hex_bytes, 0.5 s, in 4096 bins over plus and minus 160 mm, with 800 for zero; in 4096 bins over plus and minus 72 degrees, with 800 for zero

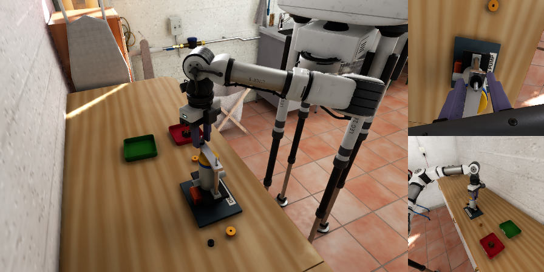R -17 436 568, 0 100 0, 70 0 71, 33. Base. Camera 1561, -1 60 80, 100 2 0

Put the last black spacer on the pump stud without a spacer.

7CE7CC6597FE8007E3B41800800800
